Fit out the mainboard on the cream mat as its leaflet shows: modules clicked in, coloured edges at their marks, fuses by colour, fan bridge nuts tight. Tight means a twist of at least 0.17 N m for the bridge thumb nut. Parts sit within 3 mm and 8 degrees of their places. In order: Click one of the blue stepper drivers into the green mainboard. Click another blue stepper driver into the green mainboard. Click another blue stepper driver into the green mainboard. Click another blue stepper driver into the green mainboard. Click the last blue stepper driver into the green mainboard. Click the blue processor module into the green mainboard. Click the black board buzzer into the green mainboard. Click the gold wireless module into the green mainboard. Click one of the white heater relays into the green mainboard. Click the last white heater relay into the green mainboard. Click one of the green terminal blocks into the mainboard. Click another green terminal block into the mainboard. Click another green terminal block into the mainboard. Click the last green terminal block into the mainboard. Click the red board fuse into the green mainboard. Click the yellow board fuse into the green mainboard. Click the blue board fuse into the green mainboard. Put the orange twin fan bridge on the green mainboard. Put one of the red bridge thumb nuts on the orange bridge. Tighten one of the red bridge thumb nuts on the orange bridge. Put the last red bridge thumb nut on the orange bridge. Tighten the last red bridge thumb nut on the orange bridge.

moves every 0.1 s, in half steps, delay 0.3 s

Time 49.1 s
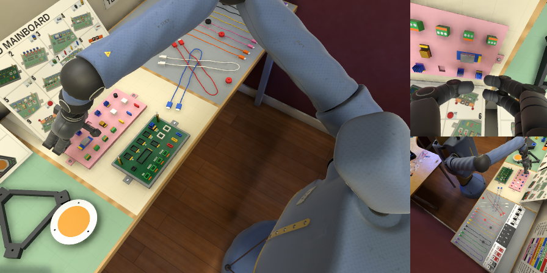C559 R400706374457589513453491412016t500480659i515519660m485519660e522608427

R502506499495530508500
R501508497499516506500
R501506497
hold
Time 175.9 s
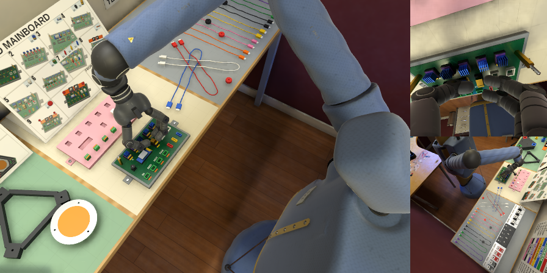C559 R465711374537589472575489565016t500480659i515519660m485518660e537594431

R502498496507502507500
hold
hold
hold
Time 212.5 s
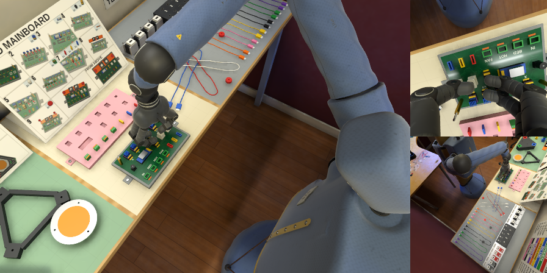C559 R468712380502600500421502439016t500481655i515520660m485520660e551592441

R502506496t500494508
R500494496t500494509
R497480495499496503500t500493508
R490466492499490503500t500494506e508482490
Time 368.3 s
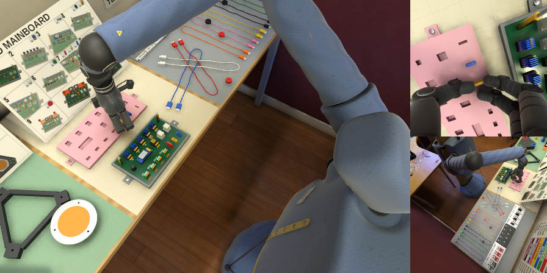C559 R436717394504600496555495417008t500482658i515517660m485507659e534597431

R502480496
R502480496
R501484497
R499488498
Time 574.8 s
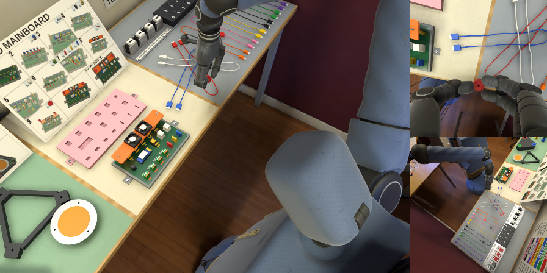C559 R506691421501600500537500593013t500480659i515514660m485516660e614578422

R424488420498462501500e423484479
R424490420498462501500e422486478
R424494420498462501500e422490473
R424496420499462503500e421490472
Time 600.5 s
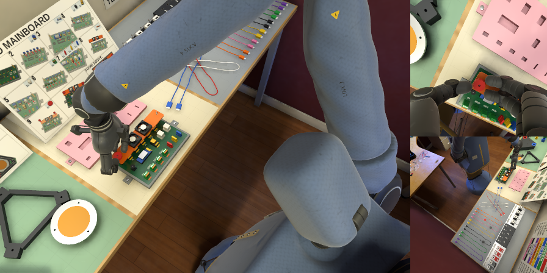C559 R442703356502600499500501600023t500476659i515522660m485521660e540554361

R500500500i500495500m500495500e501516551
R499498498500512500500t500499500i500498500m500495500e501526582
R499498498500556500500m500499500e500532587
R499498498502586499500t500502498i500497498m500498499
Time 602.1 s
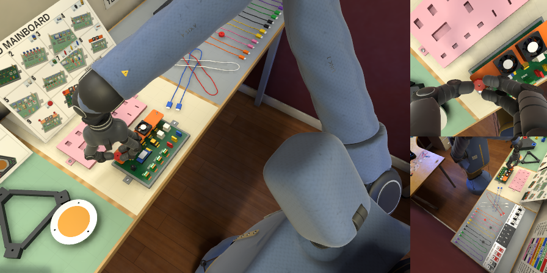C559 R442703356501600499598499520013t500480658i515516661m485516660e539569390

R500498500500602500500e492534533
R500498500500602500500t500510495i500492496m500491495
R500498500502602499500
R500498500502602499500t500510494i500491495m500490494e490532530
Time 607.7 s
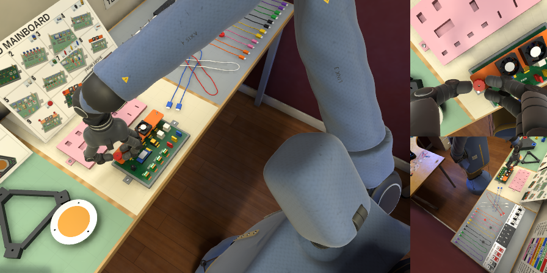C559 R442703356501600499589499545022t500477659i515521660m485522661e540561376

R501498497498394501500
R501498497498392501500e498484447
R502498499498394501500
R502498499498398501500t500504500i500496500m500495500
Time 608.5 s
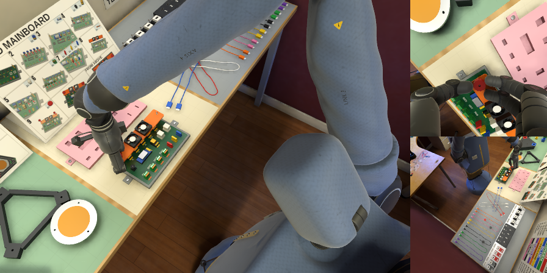C559 R442703356501600499457501590018t500479659i515520660m485520661e540552354

Rt500502499i500498499m500498499
Rt500508496i500495497m500496497
R501498497500504500500t500512494i500491495m500492494e499506517
R501498497500524500500t500509495i500492496m500493495e499512540
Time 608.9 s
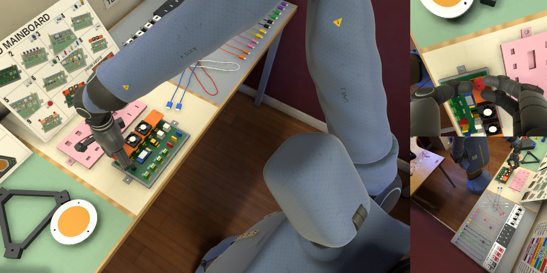C559 R442703356501600499438501578014t500479658i515517660m485515661e540553356

R501498497500548500500
R498498497500576500500t500509495
R498498497502596499500t500511494i500489495m500491494
R498498497502604499500t500512494m500490494
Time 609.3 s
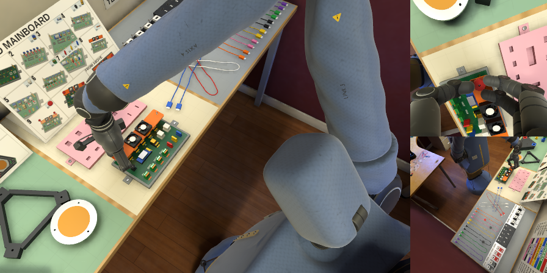C559 R442703356501600499448501585013t500481658i515518660m485515661e541554359

R499498498502606499500e496524550
R497498499500606500500i500489494
R497498499502608499500
R497498499502608499500e494528546
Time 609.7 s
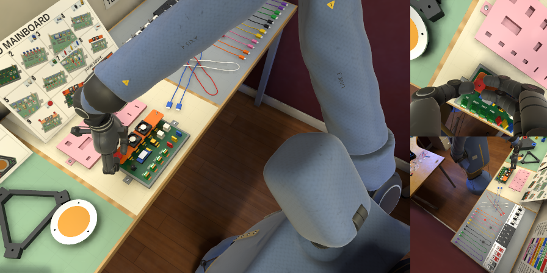C559 R442703356501600499514501599013t500481658i515517660m485515660e541557370

R498498501503608501500
R498498501503606501500
R498496501502602499500
R501496502502602499500e494530539
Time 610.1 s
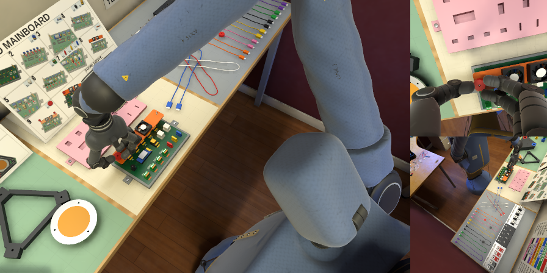C559 R442703356501600499580500560013t500481658i515517660m485515661e540563380

R501496502502602499500
R501496502500602500500e494530536
R501496502500602500500
R501496502502602499500
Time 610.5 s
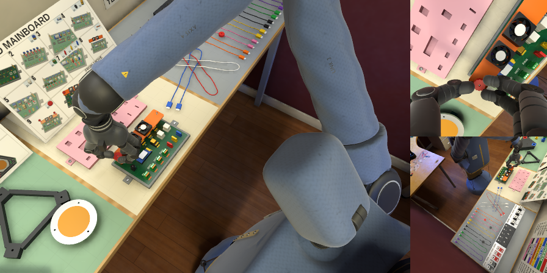C559 R441703356501600499599499488013t500481658i515517661m485515661e539569389

R503496501502602499500e492532533
R503496501500602500500
R503496501500602500500e494530532
R503496501502602499500
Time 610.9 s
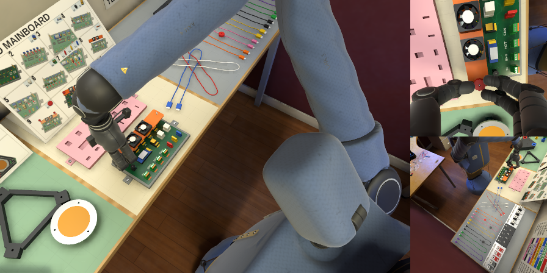C559 R441703356501600499564499423013t500481658i515518661m485515661e538576397

R503496498502602499500
R503496498500602500500e494532528
R503496498500602500500
R502496496502602499500
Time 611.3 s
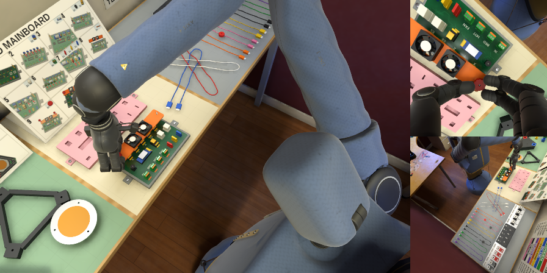C559 R442703357501600499494499400013t500481658i515518661m485516661e536582403

R502496496502602499500e489530521
R502496496502600499500
R501496497503598501500
R500494496501598502500e492526517
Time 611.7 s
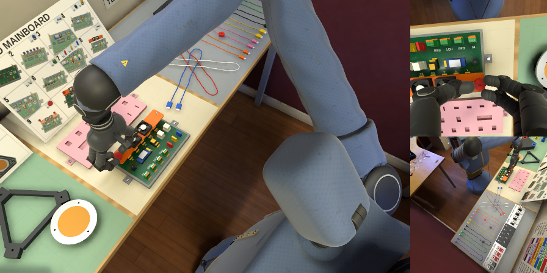C559 R442703357501600499428500431013t500482659i515518661m485516661e535589409

R500494496500598500500
R500496496500588500500e497506502
R498496497500572500500e507474481
R498496497502546499500e510466478
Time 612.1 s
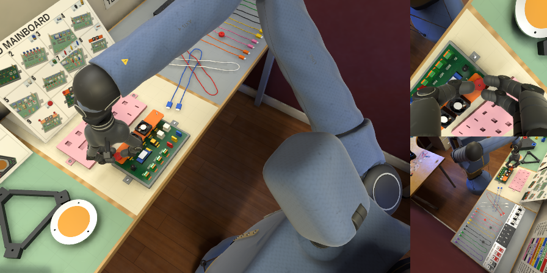C559 R442703356501600499400501496013t500482659i515518661m485516661e533594413

R499496498500520500500
R499498498500490500500e496512509
hold
hold
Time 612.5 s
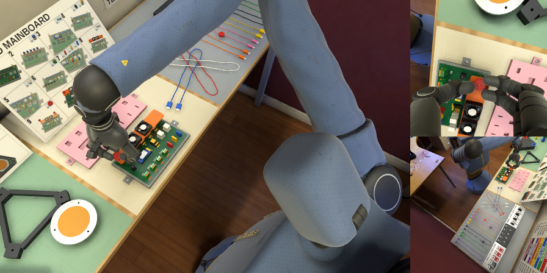C559 R442703356501600499408502539013t500481659i515517661m485516661e534592411

hold
Rt500510494i500488493m500489493
Rt500506497i500493496m500494496
Rt500501500i500499500m500499500
Rt500499500i500502500m500502500
Rt500497500i500503500m500503500
Rt500496500i500505500m500505500
Rt500495500m500506500
Rt500497500
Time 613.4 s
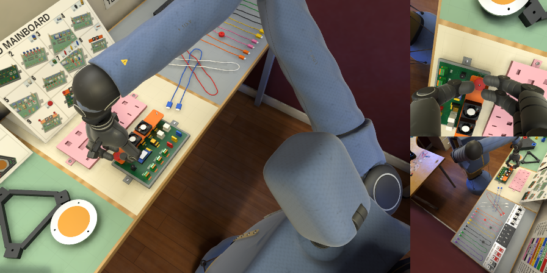C559 R442703356501600499406502534013t500481659i515518661m485516661e534593412

Ri500501499
Rm500501499
hold
R501500497500488500500t500501500i500499500m500499499
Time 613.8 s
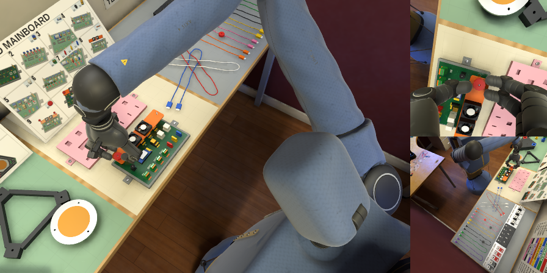C559 R442703356501600499406502534024t500476659i515522661m485522661e534593412

R500500500500466500500m500499500
R500500500498442501500e508488495
R500500500498420501500t500501500
R500500500500406500500
R500498500501402502500e509472480
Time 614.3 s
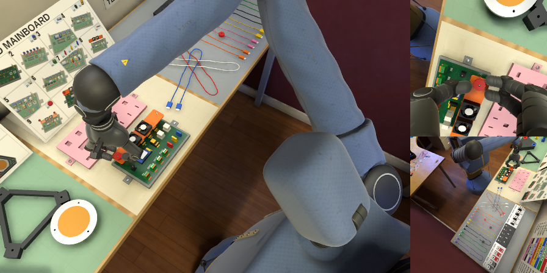C559 R442704356501600499403502523023t500476659i515522660m485522660e534593412

R499498498501402502500
R501498497500400500500e508472479
R499498498500398500500
R499498498500404500500t500505500i500495500m500495500e507474477
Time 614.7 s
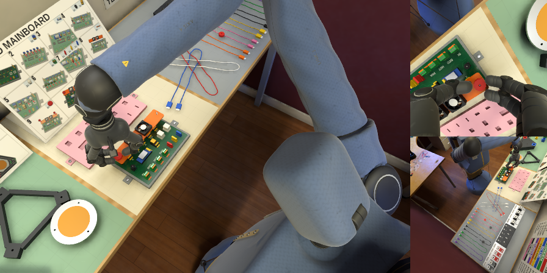C559 R442704357501600499408500460022t500477659i515522660m485522660e536587408

R499498498500420500500
R499498498500444500500i500495500m500495500e505484485
R500498500500472500500t500498500i500495500m500499500
Rt500500499i500498499m500499499
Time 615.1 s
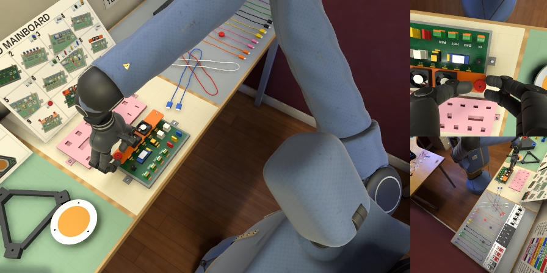C559 R442704357501600499458499409020t500478659i515521660m485521660e537581403

Rt500505497i500494497m500495497
Rt500510494i500491494m500491495
R502498499500508500500t500511494i500489494m500489495
R502498499500528500500t500511494i500488494m500488494
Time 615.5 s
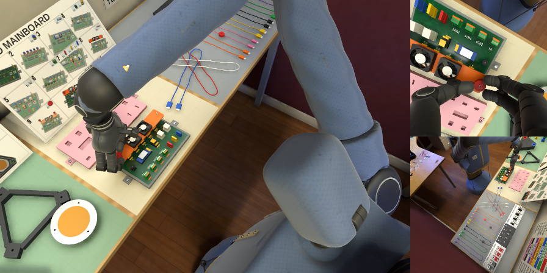C559 R442704357501600499484499401015t500480658i515518661m485518660e538579401

R502498499500552500500
R502498499500576500500e493524523
R499498498500480500500
Rm500485493
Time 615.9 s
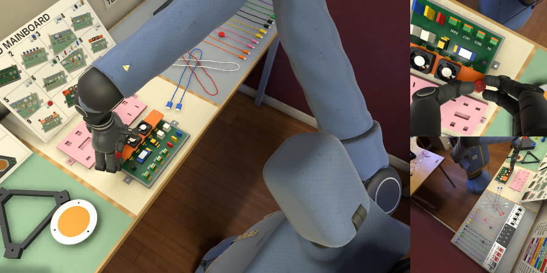C559 R442704357501600499476499403013t500482657i515517661m485518660e538580402

hold
hold
hold
R494498499502512499500
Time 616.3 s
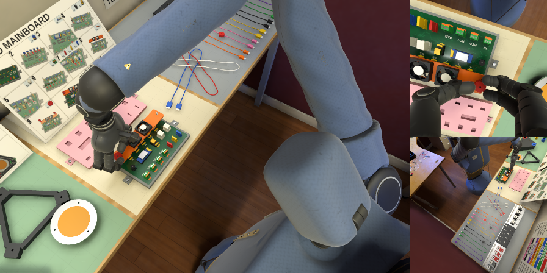C559 R443704357501600499470499404013t500482657i515515661m485519661e538580403

R494498499502524499500
R493498500500530500500
R493498500500532500500e494510506
R493498500500530500500
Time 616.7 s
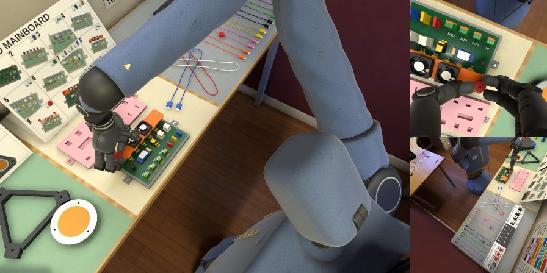C559 R443704357501600499470499404013t500482657i515515661m485519661e537580403

R493498500500528500500
R493498500500518500500
hold
hold
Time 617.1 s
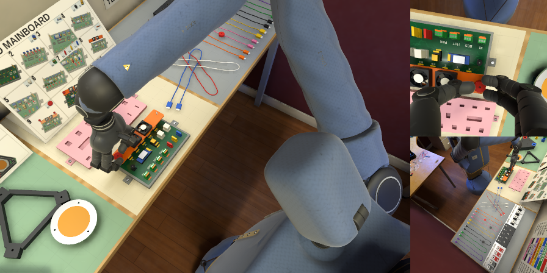C559 R443704356501600499451500413012t500482657i515514661m485519661e537582404

R499498498500500500500
hold
hold
hold
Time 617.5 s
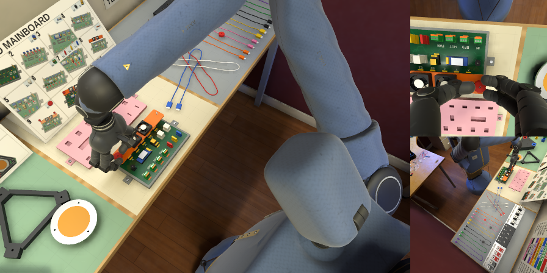C559 R443704356501600499446500416012t500482657i515513661m485520661e537583404

R501498497500500500500
hold
hold
hold
Rt500510496i500493495m500485492
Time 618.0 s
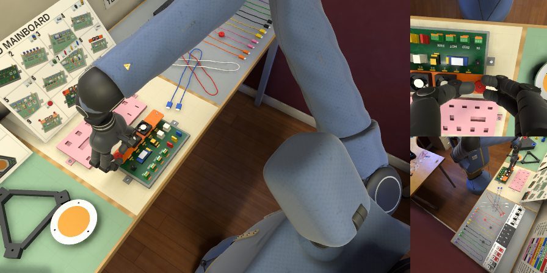C559 R443704356501600499446499416012t500482657i515514661m485520661e537583405

Rt500505498i500497498m500493497
Rt500499500i500501500m500499500
Rt500498500i500502500m500502500
Rt500497500i500503500m500503500
Rt500496500i500505500m500504500
Ri500508500m500504500
Rt500497501m500501500
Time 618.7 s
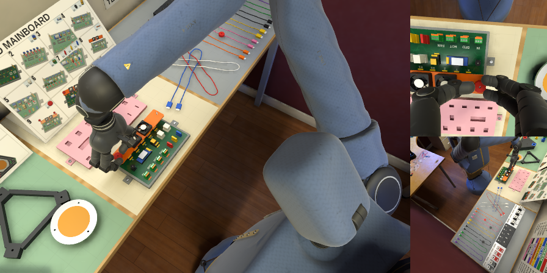C559 R443704356501600499446499416013t500481657i515514661m485520661e537583405

Rm500499499
Ri500501499
hold
R497490499500502500500
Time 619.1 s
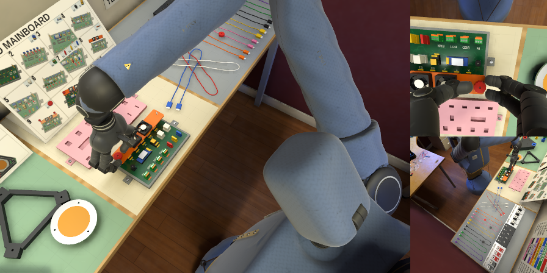C559 R443704356501600499446499416023t500477657i515522661m485524661e537583405

R493480500500504500500
R497466511
R509454522
R526452545
R539458570e564478519
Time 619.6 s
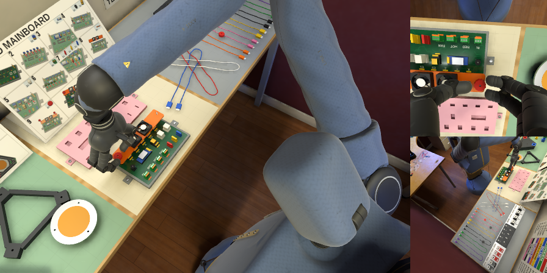C559 R442702357501600499445499416024t500476658i515522660m485523660e537582404

R548466588
R551472593
R551478593e569494528
R549482594e566494522
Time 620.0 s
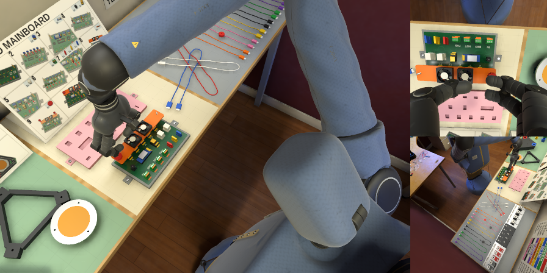C559 R447693366501600499445499417024t500476658i515523660m485523660e548578407

R551486593e564496524
R551488593e563500525
R551490593e561502523
R549492594t500499500i500501500e558506521
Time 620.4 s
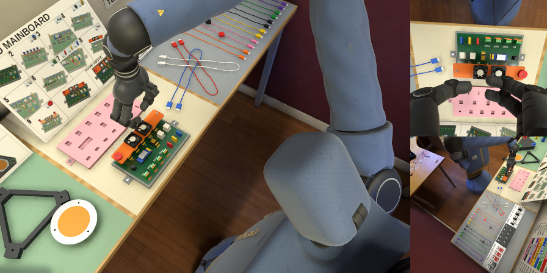C559 R458689387500600498445499417024t500476658i515522660m485523660e564576413

R549494594e555506520
R551496593e553506517
R552496595
R552496595
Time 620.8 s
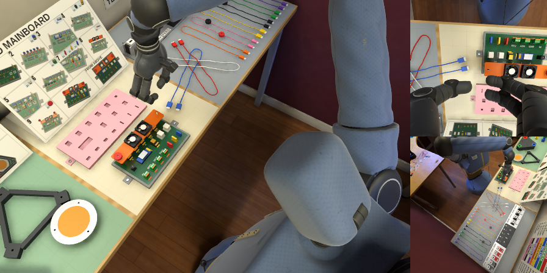C559 R469687407500600498445498417024t500476658i515523660m485523660e578576418

R550498596e545510515
R551502593e541508512
R551502593e536510513
R551504593e533514515
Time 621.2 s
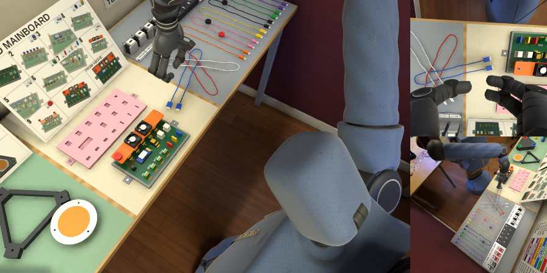C559 R481687428500600498445498417025t500475658i515523660m485523660e590578422

R549506594e530516514
R549508594e527516514
R551508593e523516514
R551510593e521518515
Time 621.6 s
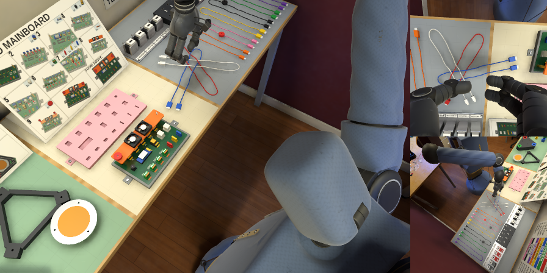C559 R492688449500600498445498417025t500475658i515523660m485523660e599580425

R548514592e515520517
R548516592e511522517
R548520592e509524518
R550524591503500501500e507526519
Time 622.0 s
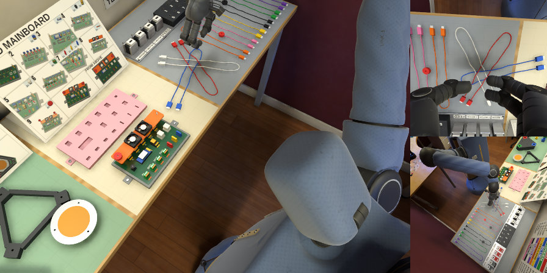C559 R503690469500600498445498417025t500475658i515523660m485523660e605583427

R549530590
R547536586e506548536
R539546574e508560542
R532556558
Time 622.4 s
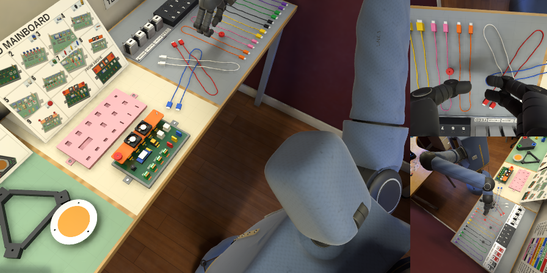C559 R514695490500600498445498417025t500475658i515523660m485523660e607588431

R517550534
R506534513
R501516502
R501504497
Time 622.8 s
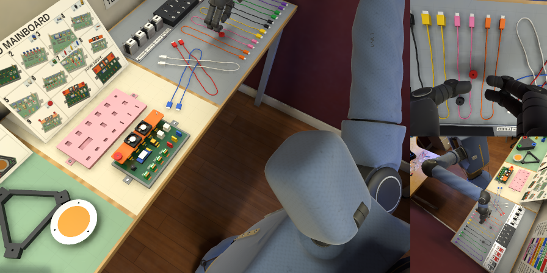C559 R523706506500600498445498417025t500475658i515523660m485523660e609598438

hold
hold
hold
hold
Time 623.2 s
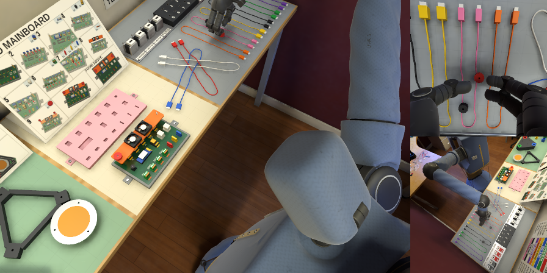C559 R524711508500600499445499417025t500475658i515523660m485523660e609601439

hold
R498496497
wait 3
R502498496
R507502496
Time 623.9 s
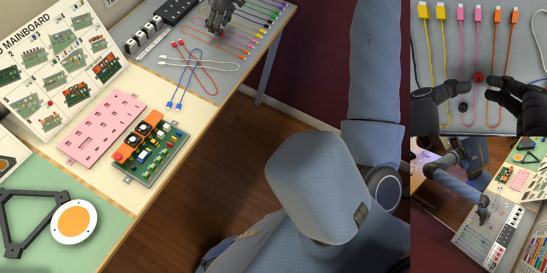C559 R524711508500600499445499417025t500475658i515523660m485523660e609600439

R507506496501502502500
R507510496
R505514497503500501500
R502514496e508524514
R500512496e508530516
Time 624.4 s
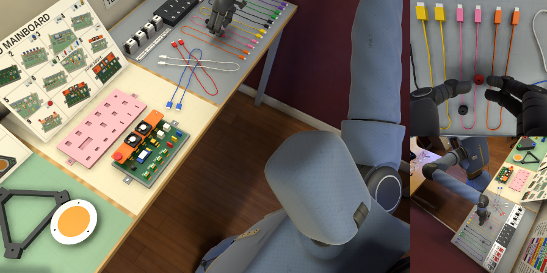C559 R525712508499600500444499417025t500475658i515523660m485523660e611601440

R499510498e505530516
R501506497
R499502498
hold
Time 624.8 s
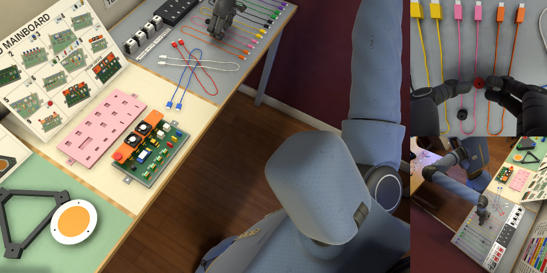C559 R526716507499600500444500417025t500475658i515523660m485523660e614605442

Rt500504500i500496500m500496500
Rt500505500i500495500m500495500
Rm500495500
Rt500503500i500495500m500495500
R501496497t500503500i500495500m500495500
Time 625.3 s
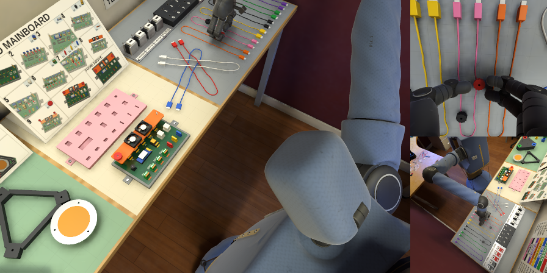C559 R526717508499600500444500417024t500476658i515523660m485522660e614606443

Rt500503500i500495500m500495500
Rt500499500i500500499m500499500
Rt500502498i500499499m500498498
Rt500504497i500497498m500496497
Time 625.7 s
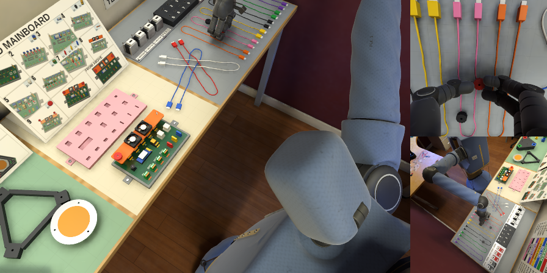C559 R526717508499600500444500417013t500481659i515517660m485516661e614606443

Rt500505497
Rt500504498i500498499m500497498
hold
hold
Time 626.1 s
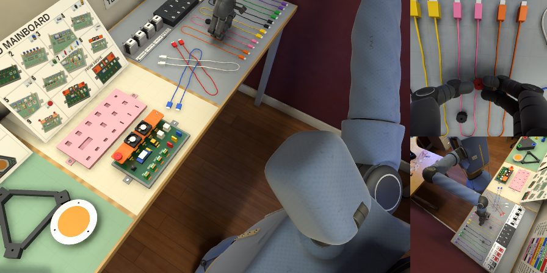C559 R526717508499600500444500417013t500480658i515516660m485516660e614606442

R501486497
R500472496500498500500
R494450487500488500500
R487434475500476500500
